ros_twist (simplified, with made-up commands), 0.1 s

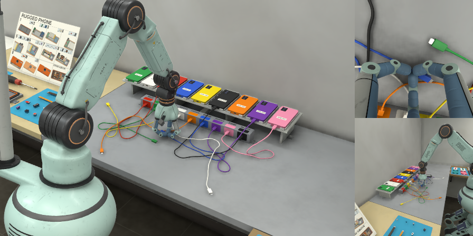R 423 -73 5, -1 0 -100, 23 97 0, 4, tips 0 -14 131, 7 2 132, -8 3 132. Base. Camera -874 -842 1019, 74 41 -53, 48 -87 0

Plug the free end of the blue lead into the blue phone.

twist: {linear: {x: -0.002, y: -0.001, z: 0.052}, angular: {x: 0.00, y: 0.00, z: 0.00}}
gripper: {position: 0.000}
thumb: {thumb_x: 0.000, thumb_y: 0.000, thumb_z: 0.000}
index: {index_x: 0.000, index_y: 0.000, index_z: 0.000}
middle: {middle_x: 0.000, middle_y: 0.000, middle_z: 0.000}
cmd_vel: {linear: {x: 0.000, y: 0.000}, angular: {z: 0.00}}
